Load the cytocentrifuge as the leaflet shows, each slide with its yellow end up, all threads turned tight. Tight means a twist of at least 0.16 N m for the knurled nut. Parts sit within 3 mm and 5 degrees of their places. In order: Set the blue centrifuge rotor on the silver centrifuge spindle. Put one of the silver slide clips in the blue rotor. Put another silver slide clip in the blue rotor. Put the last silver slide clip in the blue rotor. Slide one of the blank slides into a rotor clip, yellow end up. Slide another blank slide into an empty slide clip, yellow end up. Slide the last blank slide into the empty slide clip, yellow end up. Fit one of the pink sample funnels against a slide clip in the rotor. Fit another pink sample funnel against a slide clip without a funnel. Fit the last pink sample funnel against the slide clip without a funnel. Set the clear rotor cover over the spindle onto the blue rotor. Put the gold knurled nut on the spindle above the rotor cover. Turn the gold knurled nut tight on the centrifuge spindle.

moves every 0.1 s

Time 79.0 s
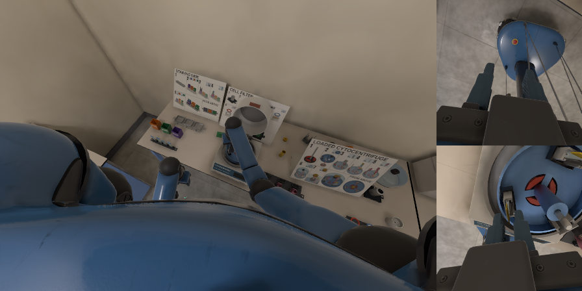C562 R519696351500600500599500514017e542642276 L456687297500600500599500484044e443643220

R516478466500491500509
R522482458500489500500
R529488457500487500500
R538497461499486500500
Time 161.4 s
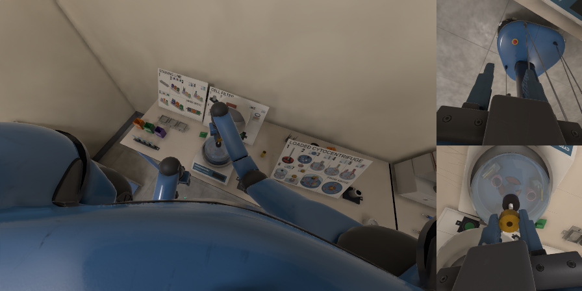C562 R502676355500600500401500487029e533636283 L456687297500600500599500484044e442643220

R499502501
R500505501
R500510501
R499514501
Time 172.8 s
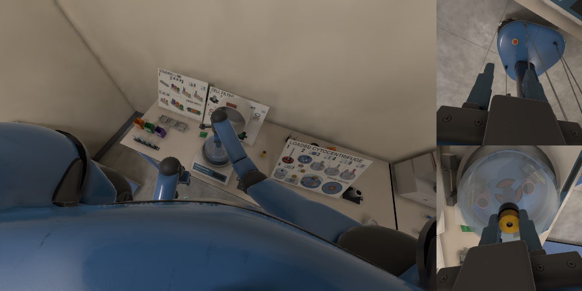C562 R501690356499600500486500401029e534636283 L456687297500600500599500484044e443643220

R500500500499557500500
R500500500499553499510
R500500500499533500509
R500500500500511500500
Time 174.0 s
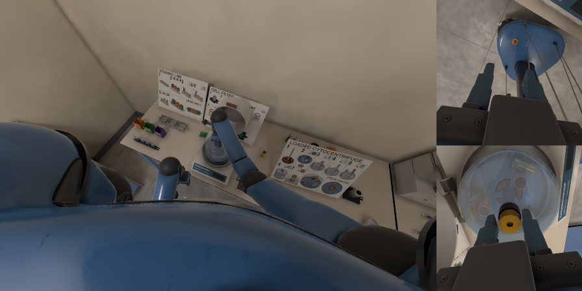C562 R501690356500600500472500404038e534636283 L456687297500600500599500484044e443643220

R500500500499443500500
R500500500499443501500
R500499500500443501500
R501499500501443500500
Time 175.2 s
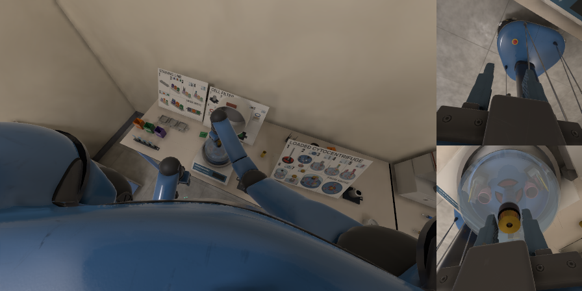C562 R501690356501600499571500571038e533636283 L456687297500600500599500484044e443643220

R500499500500443501500
R500499500500443500500
R500500500500443500500
R500500500500443500500
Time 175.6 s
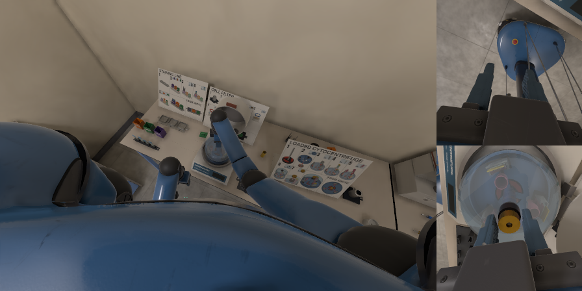C562 R501690356500600499490501600038e533636283 L456687297500600500599500484044e443643220

R500500500500443501500
R500500499500443501500
R500500500501443500500
R500500500501443500500
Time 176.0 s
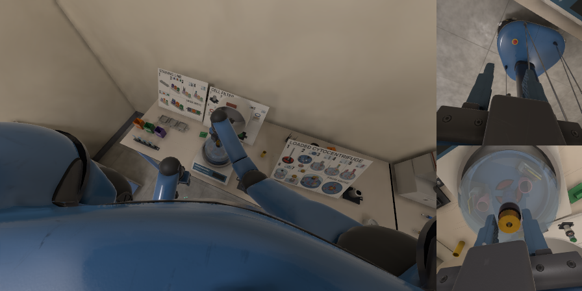C562 R501690356500600500417500556038e533636283 L456687297500600500599500484044e443643220

R500500499500443500500
R500500499499447500462
R500499500500468500500
R500499500500489501500
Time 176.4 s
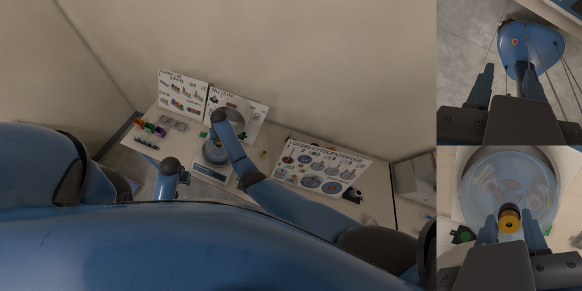C562 R501690356500600500401500488032e533636283 L456687297500600500599500484044e443643220

R501500500
hold
R500500500
hold
hold
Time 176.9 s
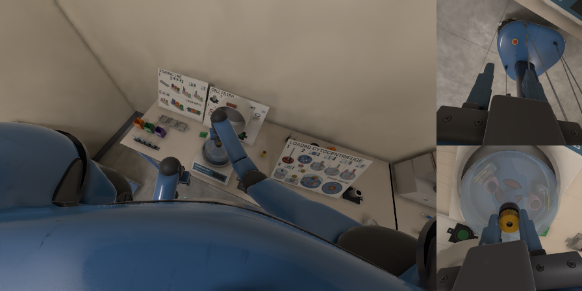C562 R501690356500600500401500486028e534636283 L456687297500600500599500484044e443643220

R500500500500525500500
R500500500500549500500
R500500500500556500500
R500500500500557500500
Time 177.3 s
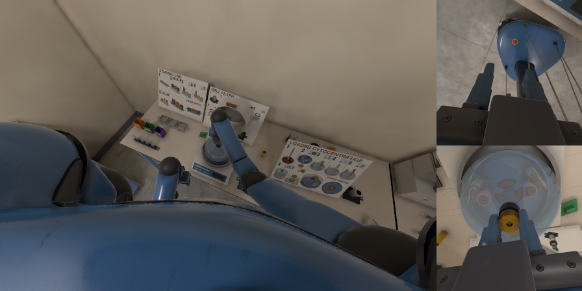C562 R501690356500600500415500553028e534636283 L456687297500600500599500484044e443643220

R500500500500557500500
R500500500500557500500
R500500500500558500500
R500500500500558500500
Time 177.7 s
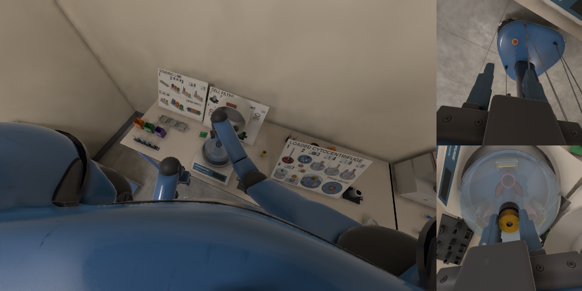C562 R501690356500600500488500599028e534636283 L456687297500600500599500484044e443643220

R499500500499557500500
R499500500499557500500
R499500500500557500500
R500500500500557500500
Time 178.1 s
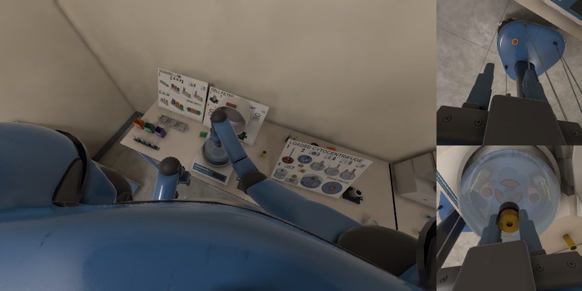C562 R501690356500600500569500573028e533636283 L456687297500600500599500484044e442643220

R500500501499557500500
R500500501500557500500
R500500501500557500500
R500500501500557500500
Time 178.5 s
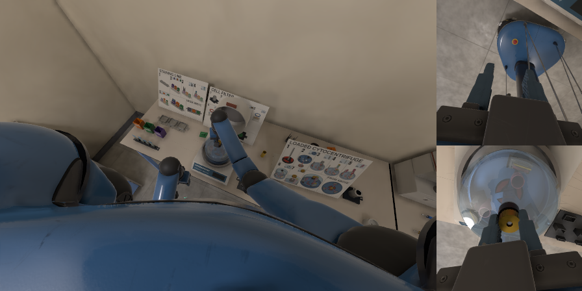C562 R501690356500600500600500494028e534636283 L456687297500600500599500484044e443643220

R500500501500557500500
R500500501500558500500
R500500501500558500500
R500500501500557500500
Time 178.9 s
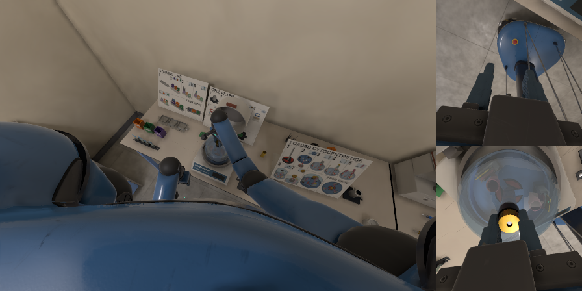C562 R501690356500600500558500419028e534636283 L456687297500600500599500484044e443643220

R500500501500557500500
R500500501500557500500
R500500500500557500500
R500500500499557500500
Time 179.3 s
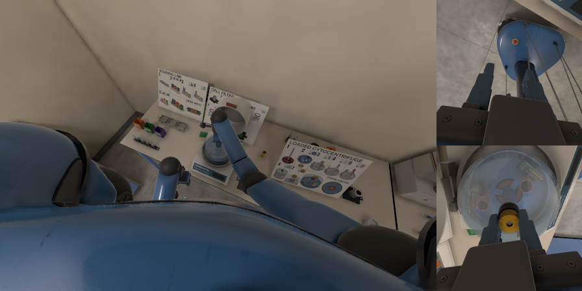C562 R501690356500600500475500403028e534636283 L456687297500600500599500484044e443643220

R500500500499558500500
R500500500500554500510
R500500500500532500509
R500500500499511500500
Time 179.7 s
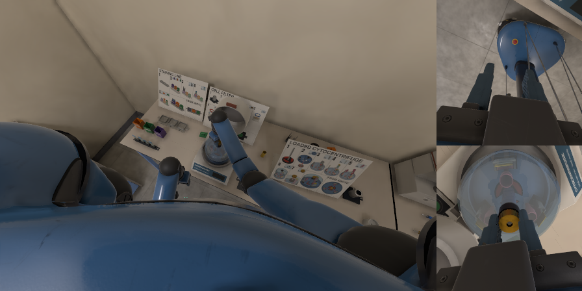C562 R501690356500600500423500436028e534636283 L456687297500600500599500484044e443643220

hold
hold
hold
R500500500500496500500
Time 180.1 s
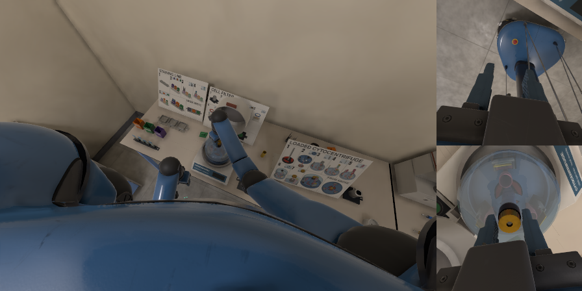C562 R501690356500600499423499436037e534636283 L456687297500600500599500484044e443643220

R500500500500475500500
R500500500501454500500
R500499500501445500500
R500500499500443500500
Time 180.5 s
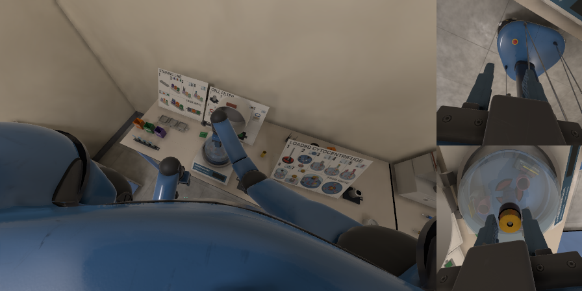C562 R501690356500600500481500402038e533636283 L456687297500600500599500484044e443643220

R500500499499443500500
R500500500500443500500
R501499500500443501500
R501500500500443500500
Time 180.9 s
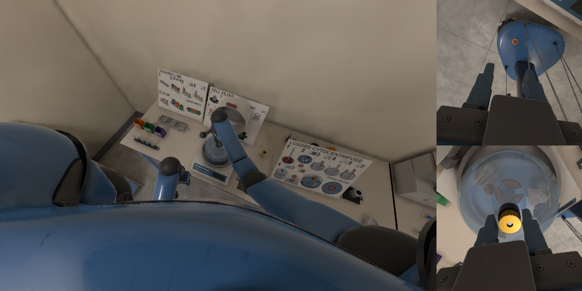C562 R501690356500600500564500423038e534636283 L456687297500600500599500484044e443643220

R500500500500443500500
R499500500500442500500
R500500500500443500500
R500500500500443500500
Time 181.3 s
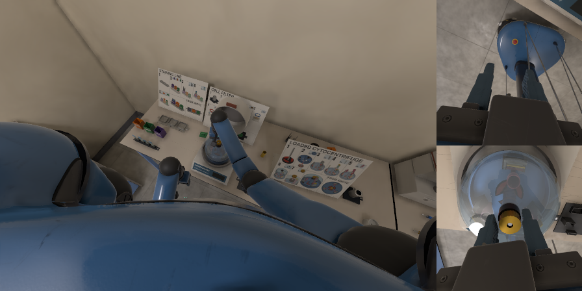C562 R501690356500600500600500501038e533636283 L456687297500600500599500484044e443643220

R500499500500443500500
R500499500500443500500
R500500500500443500500
R500500499500443500500
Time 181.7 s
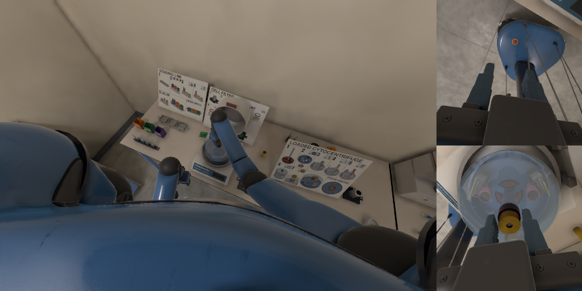C562 R501690356500600500563500577038e533636283 L456687297500600500599500484044e443643220

R500499499500443500500
R500500500500443500500
R500500500500443500500
R500500500500443500500
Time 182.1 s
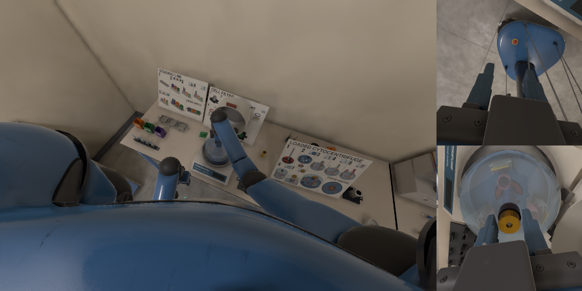C562 R501690356500600500481500598038e533636283 L456687297500600500599500484044e443643220

R500500500500443500500
R500500500500443501500
R500499500500443501500
R501499500500443500500
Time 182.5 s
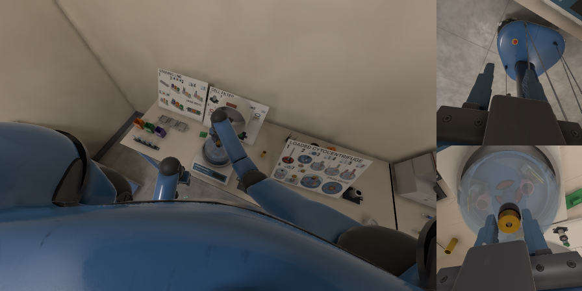C562 R501690356500600500412500548038e534636283 L456687297500600500599500484044e443643220

R500500500500443500500
R500500500500447500462
R500500500501467500500
hold
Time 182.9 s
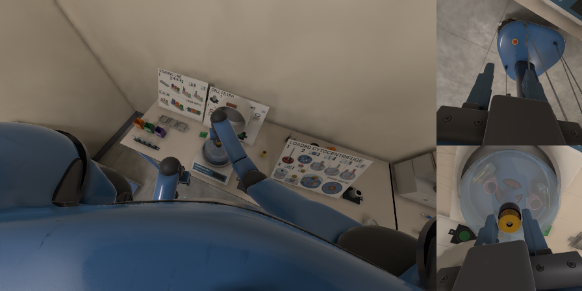C562 R501690356500600500401500488037e534636283 L456687297500600500599500484044e443643220

R500500499500498500500
hold
hold
hold
hold
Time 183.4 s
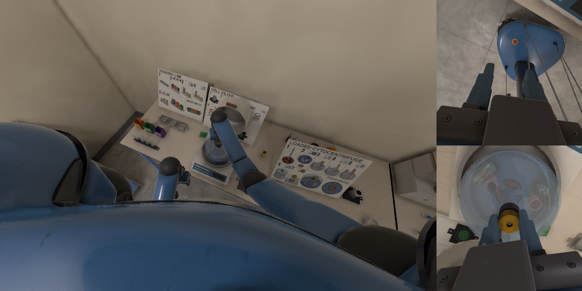C562 R501690356500600500401500487029e533636283 L456687297500600500599500484044e443643220

R500500500500525500500
R500500500500549500500
R500500500500556500500
R500500500500557500500
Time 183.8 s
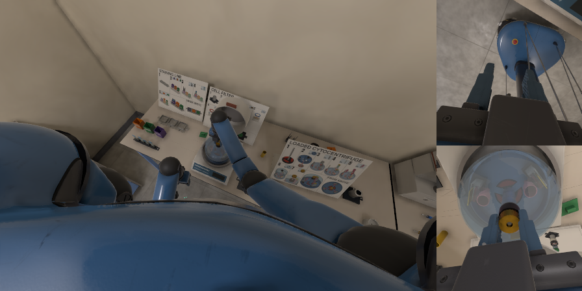C562 R501690356500600500416500554029e533636283 L456687297500600500599500484044e443643220

R500500500500557500500
R500500500500557500500
R500500500500557500500
R499500500500557500500
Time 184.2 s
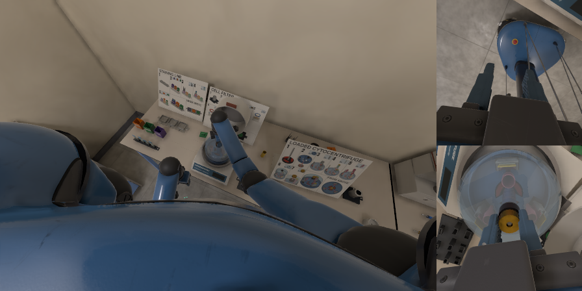C562 R501690356500600500488500599029e534636283 L456687297500600500599500484044e443643220

R499500500500557500500
R499500500501557500500
R500500501501558500500
R500500501500557500500
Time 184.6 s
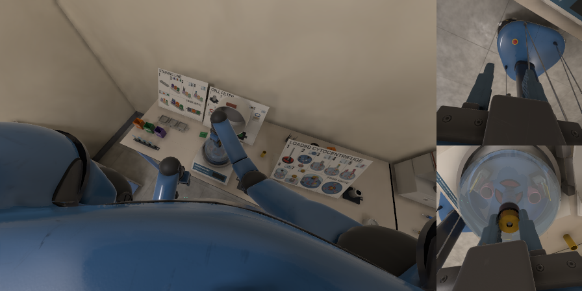C562 R501690356500600500569500573029e533636283 L456687297500600500599500484044e443643220

R500500501500557500500
R500500501500557500500
R500500501500557500500
R500500501500557500500
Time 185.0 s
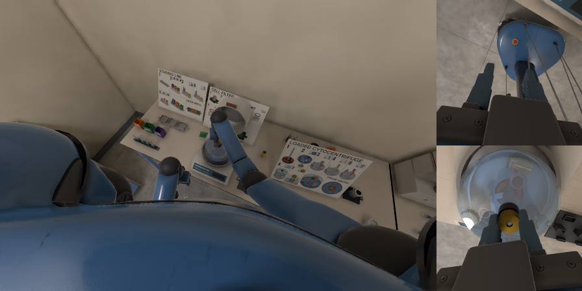C562 R501690356500600500600500494029e533636283 L456687297500600500599500484044e443643220

R500500501500557500500
R500500501500557500500
R500500501500558500500
R500500501500557499500
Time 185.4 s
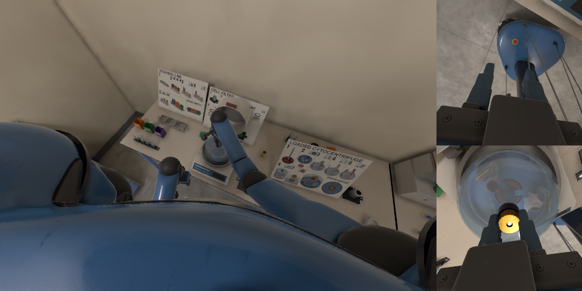C562 R501690356500600500558500419029e533636283 L456687297500600500599500484044e443643220

R500500501500557499500
R501500501500557500500
R501500500500557500500
R501500500500557500500
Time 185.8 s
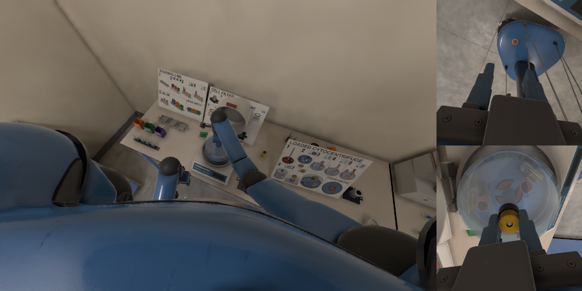C562 R501690356500600500475500403029e534636283 L456687297500600500599500484044e443643220

R500500500500557500500
R500500500500553500510
R500500500500533500508
R500500500500511500500
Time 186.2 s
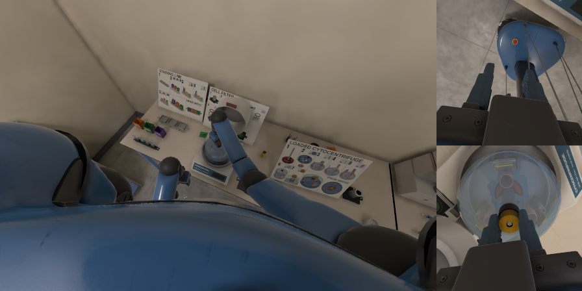C562 R501690356500600500423500436029e533636283 L456687297500600500599500484044e443643220

R500500500500502500500
hold
hold
R500499500500495500500
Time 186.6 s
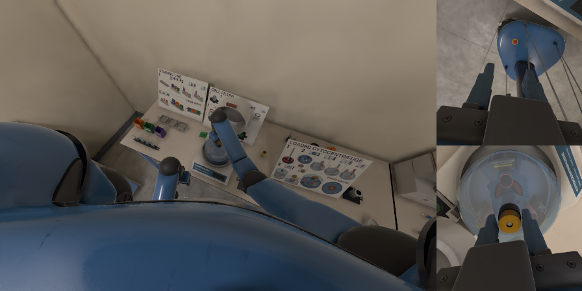C562 R501690356500600500424500435037e534636283 L456687297500600500599500484044e443643220

R500499500500475500500
R500500500500454500500
R500500500500445500500
R500500500500443500500
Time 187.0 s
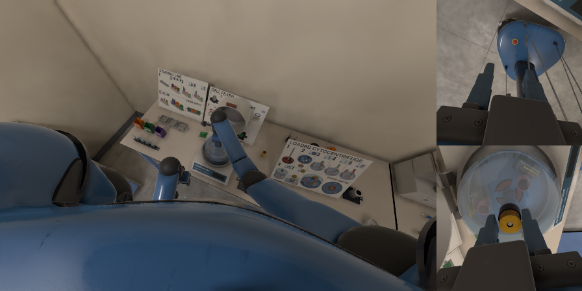C562 R501690356500600500482500402037e533636283 L456687297500600500599500484044e443643220

R500499500500443500500
R500499499500443500500
R500500499500443500500
R501500500500443500500
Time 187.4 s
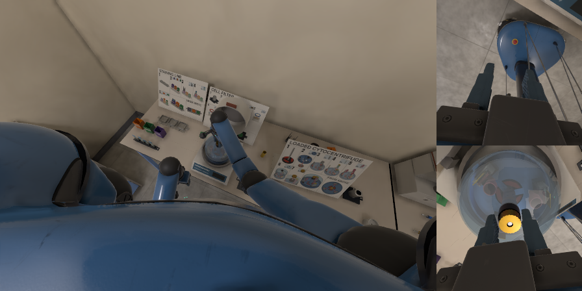C562 R501690356500600500565500424037e533636283 L456687297500600500599500484044e443643220

R501500500500443500500
R500500500500443500500
R500500500500443500500
R500500500500443500500
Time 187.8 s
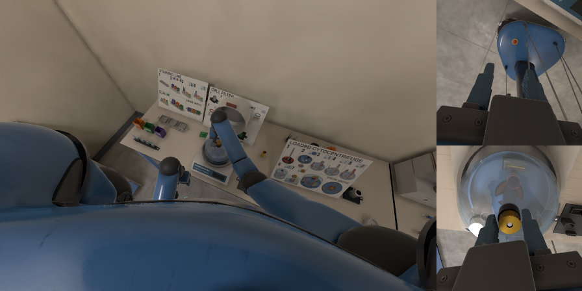C562 R501690356500600500600500501037e534636283 L456687297500600500599500484044e443643220

R500500500500443499500
R500500500500443499500
R500499500500443500500
R500499500500443500500
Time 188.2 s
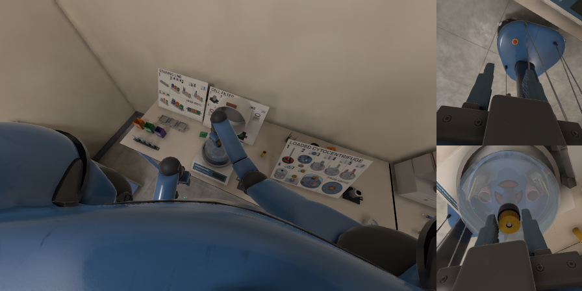C562 R501690356500600501563499578037e534636283 L456687297500600500599500484044e443643220

R500500499500443500500
R500500499500443500500
R500500500500443500500
R500500500500443500500
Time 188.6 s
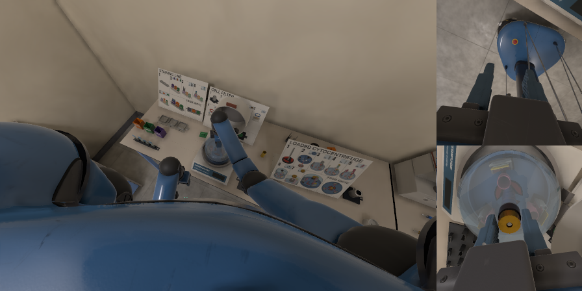C562 R501690356500600500480500598037e534636283 L456687297500600500599500484044e443643220

R500500500500443500500
R500500500500443500500
R500499500500443500500
R500499500500443500500
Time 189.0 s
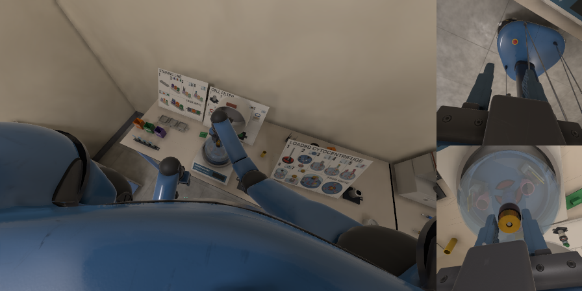C562 R501690356499600500412500547037e534636283 L456687297500600500599500484044e443643220

R500500500500443500500
R500500500500447500463
R500499500501467500500
R500499500501489500500
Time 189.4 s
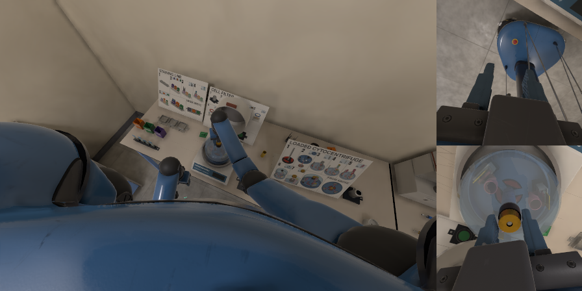C562 R501690356500600500401500487037e534636283 L456687297500600500599500484044e443643220

R500500499
hold
hold
hold
hold
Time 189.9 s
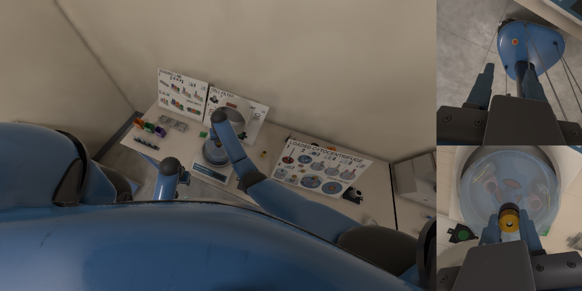C562 R501690356500600500401500487029e534636283 L456687297500600500599500484044e443643220

R500500499499519500500
R500500499499539500500
R500500499500545500500
R500500499500545500500
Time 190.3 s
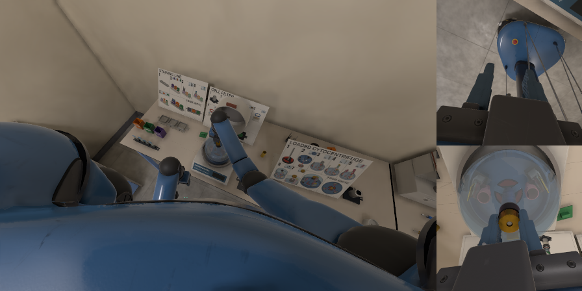C562 R501690356500600500409500541029e534636283 L456687297500600500599500484044e443643220

R500500500500545500500
R499500500500546501500
R499500500500546501500
R499500500500545500500
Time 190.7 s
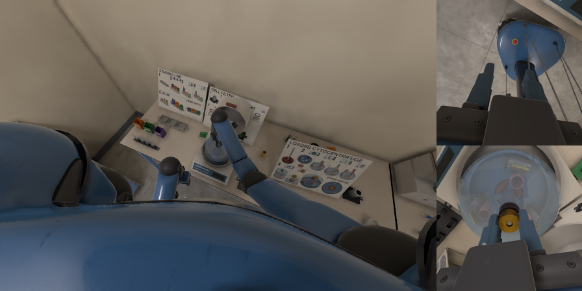C562 R501690356499600500457500590029e534636283 L456687297500600500599500484044e442643220

R499500500500545500500
R499500500500546501500
R499500500500546501500
R499500500500545500500
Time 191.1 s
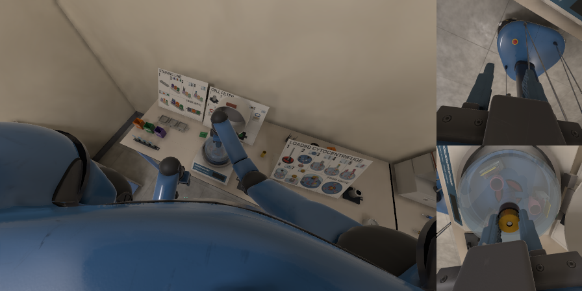C562 R501690356500600501526500597029e534636282 L456687297500600500599500484044e442643220

R499500501500545500500
R499500501500546500500
R499500501500546500500
R500500501500544500500
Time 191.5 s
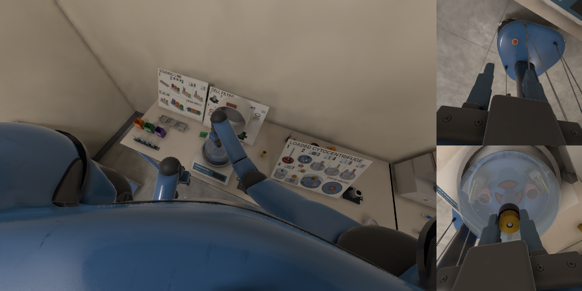C562 R501690356500600500581500558029e534636283 L456687297500600500599500484044e443643220

R500500500500534500500
R500500499501522500500
R500500499501517500500
R500500499500516500500
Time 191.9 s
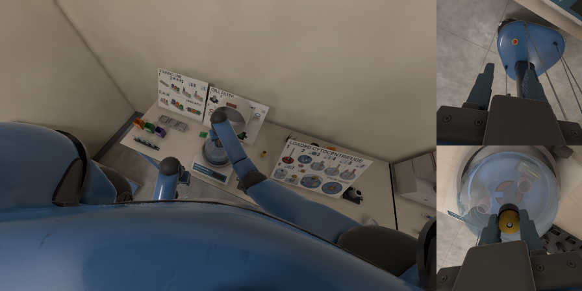C562 R501690356500600501596500528030e533636282 L456687297500600500599500484044e442643220

R500500500500516500500
R500500500500518500500
R500500500500528500500
R500500500500539500500
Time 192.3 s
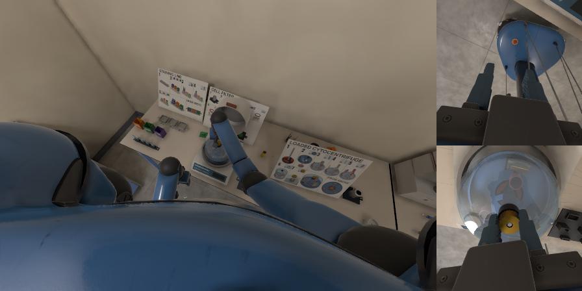C562 R501690356500600501600500491029e534636282 L456687297500600500599500484044e443643220

R500500500500545500500
R500499500500544500500
R500499500500533500500
R500499500500522500500
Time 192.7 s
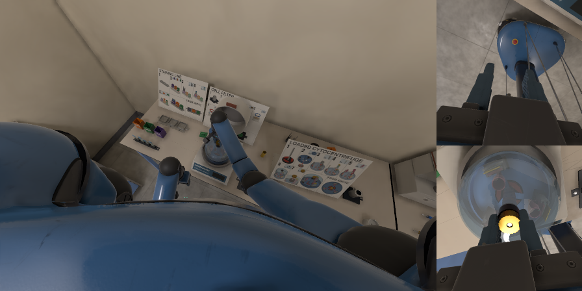C562 R501690356501600500580500440030e533636283 L456687297500600500599500484044e443643220

R500499500500517500500
R500500500500496500500
hold
hold
